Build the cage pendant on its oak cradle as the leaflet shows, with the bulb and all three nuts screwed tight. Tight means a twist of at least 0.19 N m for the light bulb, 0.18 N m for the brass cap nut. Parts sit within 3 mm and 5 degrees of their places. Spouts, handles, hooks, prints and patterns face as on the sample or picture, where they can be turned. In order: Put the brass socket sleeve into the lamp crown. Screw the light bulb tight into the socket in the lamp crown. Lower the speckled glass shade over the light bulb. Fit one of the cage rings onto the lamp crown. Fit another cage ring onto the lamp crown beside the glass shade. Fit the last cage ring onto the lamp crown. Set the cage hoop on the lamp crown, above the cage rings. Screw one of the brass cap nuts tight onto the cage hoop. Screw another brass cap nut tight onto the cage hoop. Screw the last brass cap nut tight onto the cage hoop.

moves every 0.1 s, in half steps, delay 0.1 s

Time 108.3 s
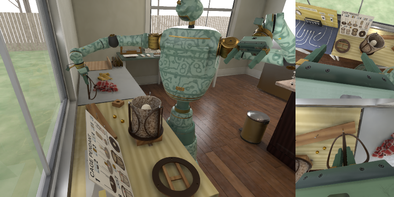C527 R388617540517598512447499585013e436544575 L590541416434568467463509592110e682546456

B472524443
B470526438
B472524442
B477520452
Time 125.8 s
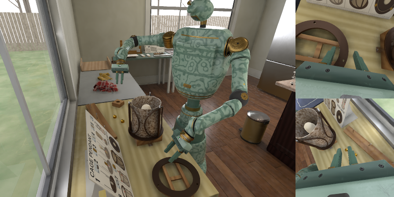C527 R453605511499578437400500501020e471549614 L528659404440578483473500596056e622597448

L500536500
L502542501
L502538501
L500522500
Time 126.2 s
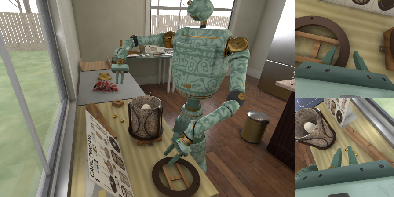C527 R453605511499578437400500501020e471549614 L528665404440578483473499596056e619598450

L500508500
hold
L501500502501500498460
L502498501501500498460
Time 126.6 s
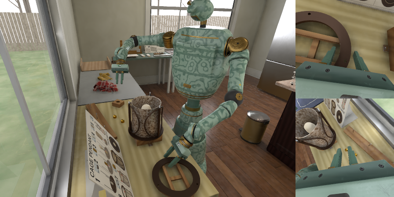C527 R453605511499578437400500501020e471549614 L528668404440578483473500596056e617598451

L500498500500500500460
hold
hold
hold
hold
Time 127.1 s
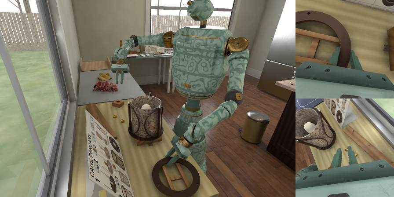C527 R453605511499578437400500501020e471549614 L528668404441579483473500596032e617598451

hold
hold
hold
L500496500
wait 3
L502476501e516504496
L502452501
L501424498
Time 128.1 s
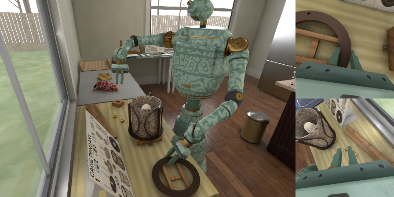C527 R453605511499578437400500501020e471549614 L527667404440579484472499596032e618598451

L500402500
L500388500
L499386502
L498388506498504501500
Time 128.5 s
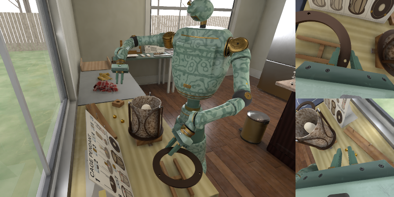C527 R453605511499578437400500501020e471550614 L528648405441579484472499596032e626594445

L496390513498506501500
L490392528498506499500
L484394541498506499500
L480404553498508499500
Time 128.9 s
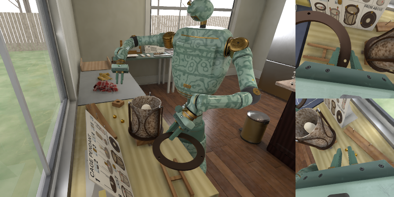C527 R453605511499578437400500501020e471550614 L527626408440579485474499597032e629587438

L475410562498508501500
L473418571498508501500
L470424581498510499500
L466432586498510499500
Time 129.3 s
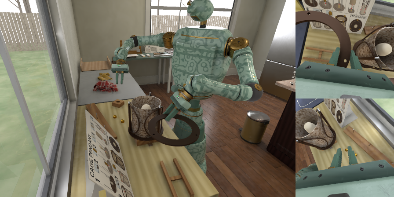C527 R453605511499578437400500501020e471550614 L522608420440579487478499598032e626581434

L465440590498510501500e455468491
L463448596498510501500e453460490
L465456596498510499500e448454491
L464462602498510499500e443452496
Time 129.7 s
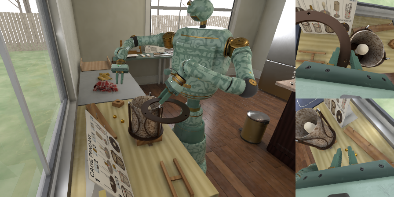C527 R453605511499578437400500501020e471550614 L515596439439579491485500599032e617574433

L463472604498510501500e438460505
L461482603498512501500e436464510
L463492604500512500500e433464516
L464506602498510499500e433468522
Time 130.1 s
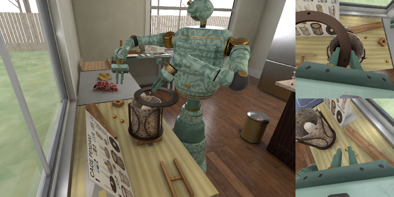C527 R453605511499578437400500501020e471549614 L507590460439579494491500600032e604566433

L465524596498510501500e438476527
L472546581498510501500e452498529
L479562563498508501500e465508525
L489556536498506501500e480512517
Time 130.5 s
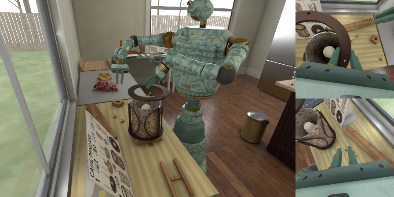C527 R453605511499578437400500501020e471549614 L499596480439579499498500600032e591562439

L498538514e493512508
L502520501e501510502
L502508499e499504502
L500502500
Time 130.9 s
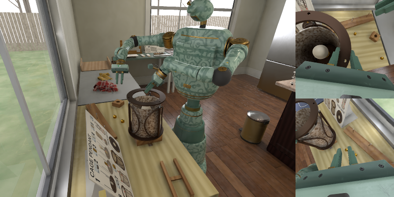C527 R453605511499578437400500501020e471550614 L497605484438579500501501600032e589565441

hold
hold
hold
L502500499
L502504499496498499500
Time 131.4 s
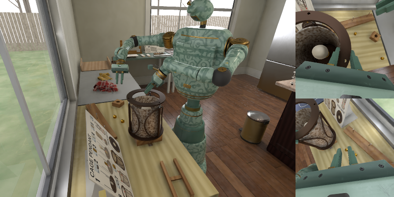C527 R453605511499578437400500501020e471550614 L497606484438579500501501600032e589565441

L502506499
L501506498
L501508498
L502508499
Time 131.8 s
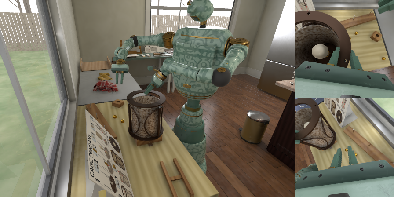C527 R453605511499578437400500501020e471550614 L497608484439579499500501600032e589566442

L502506499498498501500
L502506501
L502508501
L502508501498500499500
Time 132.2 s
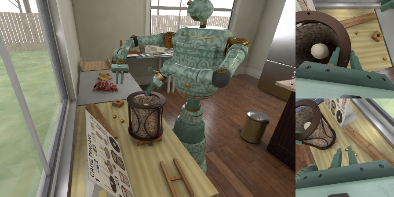C527 R453605511499578437400500501020e471550614 L497610484439579498499502600032e589567442

L502508499
L502506501
L500506500
L500506500
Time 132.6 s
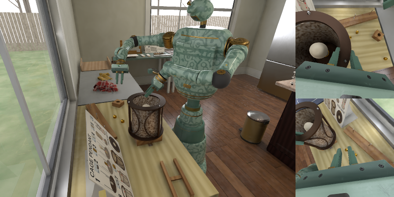C527 R453605511499578437400500501020e471550614 L497612484439579499499501600032e589568442

L502506501
hold
hold
L500498500498500501500
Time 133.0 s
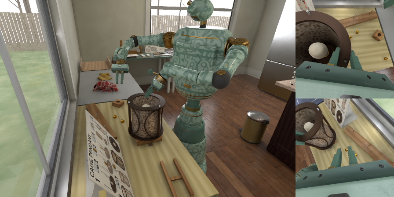C527 R453605511499578437400500501020e471550614 L497613484439579499500501600032e590569443

hold
hold
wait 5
L500498500500500500515
hold
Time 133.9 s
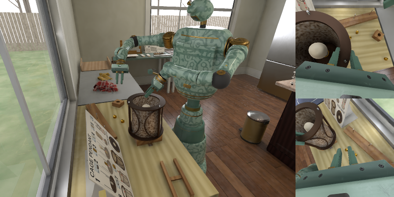C527 R453605511499578437400500501020e471550614 L497613484439579499500502600032e590569443

hold
hold
R502502499502498501525 L502496501
R504520495512492501500 L502480499
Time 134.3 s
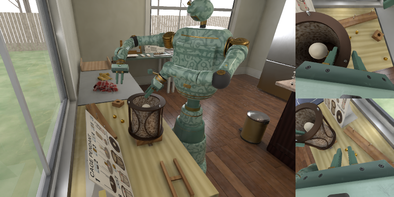C527 R453605511499578437400500501020e471550614 L497613484439579499500501600047e590569443

R505538489525488501500 L506460493501498498500
R507554483533484501500 L519440477501492498500
R509564478534482504500 L537434459500488500500
R510572474534482504500 L556448439500486500500
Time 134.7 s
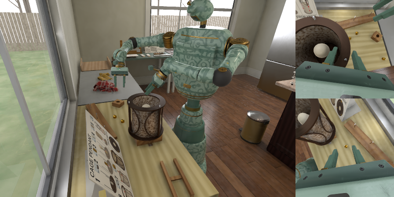C527 R453613509503587450400500493045e468553606 L499605482439579497497501600047e590564440

R510578474534484506500 L570466427500486500500
R510586474534484506500 L576482418500486500500
R509596476533484508500 L578490419500486500500
R508604479531484509500 L579496417500486500500
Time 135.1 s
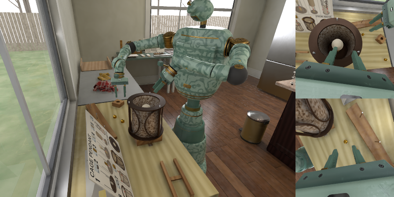C527 R455629504506596473402500480045e465559587 L512597468439579491487501599047e604559431

R505608483529484509500 L579502417500486500500
R504610487525486507500 L579504417500488500500
R503604490519490508500 L578504419500488500500
R503576497511494505500 L578508421501488498500
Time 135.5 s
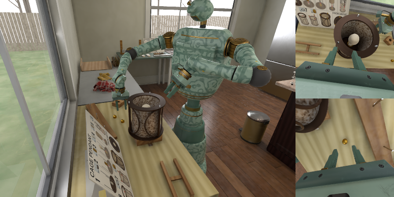C527 R456652500503600495405501469045e468568567 L529596451439578486478501598047e626558426

R502548501505496504500 L578508421501488498500
R499524502 L578508421500488500500
R499514502499500502500 L578508419500488500500e595482516
L578512421500486500500e588478520
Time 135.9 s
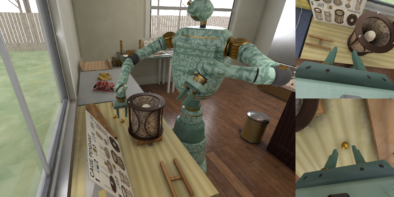C527 R457664499500600501406500465045e473574560 L545598434441578481470500595047e648557427

R500502500 L576512418500486500500
L576512420500486500500
L576512420500488500500
L575514424500486500500
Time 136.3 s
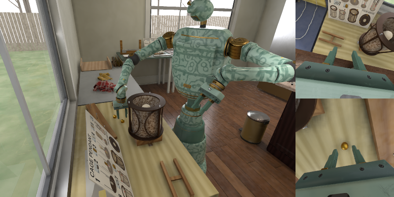C527 R457665499500600500406500466045e473574560 L562600417443578476460500592047e665553432

L572514427498486499500
L554510445498486499500
L536508465500488500500
L518504482
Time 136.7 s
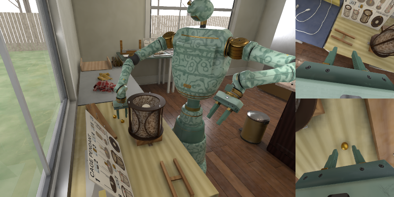C527 R457665499500600500406500466045e473574560 L576603403445578470452500588047e675550437

hold
L500498500
hold
R499502502
R501518502502500501500
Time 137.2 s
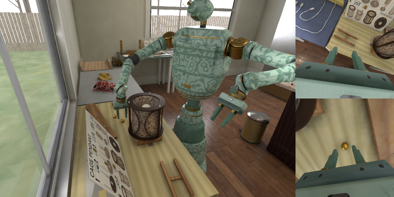C527 R457665499500600500406500466045e473574560 L578603400446578469449499586047e676550437

R501534502
R502540501
R500534500
R502520501
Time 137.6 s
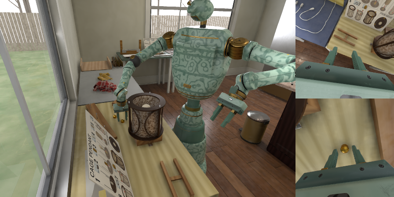C527 R457672500500600502406500466045e475577557 L578603400446578469449499586047e676550437

hold
hold
R500498500500500500460
R500498500500500500460
R500498500500500500461
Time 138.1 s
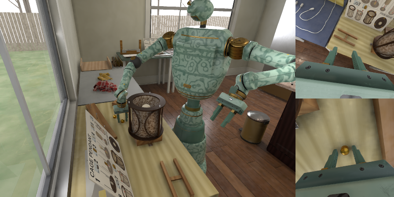C527 R457673500499600501406500466039e477579556 L578603400446578469449499586047e676550437

hold
hold
hold
R502478501
R502452501
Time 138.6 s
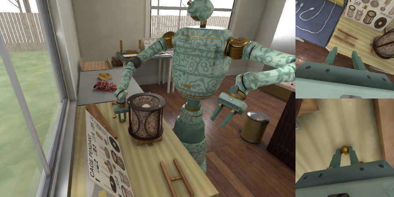C527 R457673500500600501406500466025e477579556 L578603400446578469449499586047e676550437

R499422502
R499404502
R500390500
R500388500
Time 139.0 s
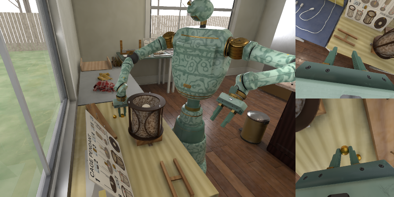C527 R457659499499600501406499466025e471570562 L578603400446578469449499586047e676550437

R500388500
R502386499500496500500
R511388493500488500500
R519392485501480498500
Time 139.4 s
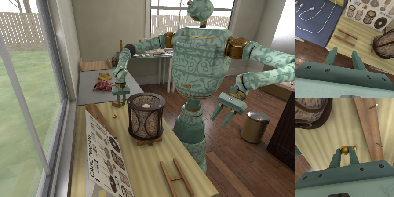C527 R457636499499600501406499465025e466558567 L578603400446578469449499586047e676550437

R531398472501474498500
R545408461501468498500
R558422452502464501500
R566434445500464500500
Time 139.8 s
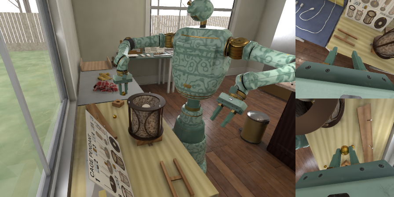C527 R464613492499600500416500446025e465545562 L578603400446578469449500586047e676550437

R570448439500462500500
R573458438500462500500
R575470439500462500500
R573476438498464499500
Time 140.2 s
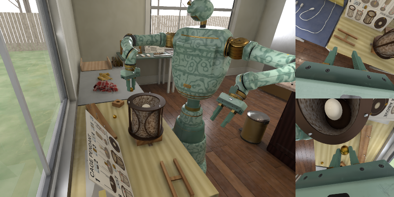C527 R477603481499600501431500428025e468540552 L578603400446578469449500586047e676550437

R575484437498462499500
R575488437500462500500
R575494439500464500500
R573500438498464499500
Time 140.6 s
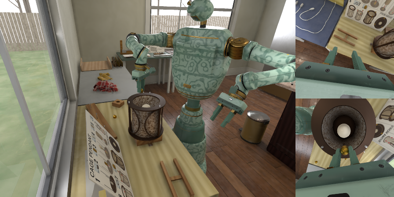C527 R495599466499600501456500410025e479537534 L578603400446578469449500586047e676550437

R570504439499462498500
R569508443500462500500
R563512448500464500500
R558516452498464499500
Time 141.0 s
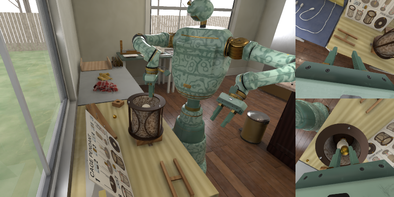C527 R507600455500600501479501402025e488537523 L578603400446578469449500586047e676550437

R542516464498468499500
R525514480498476499500
R511510491498486499500
R505506497500492500500
